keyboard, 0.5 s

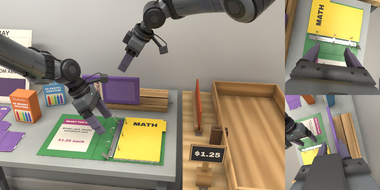R -65 405 893, -48 87 11, 20 -1 98, 40. L -131 546 745, 49 87 -6, -12 0 -99, 80. Base. Camera 1386, 0 51 86, 100 0 0

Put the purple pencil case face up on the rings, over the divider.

R> a13 f18 w6 i2 q5 l3
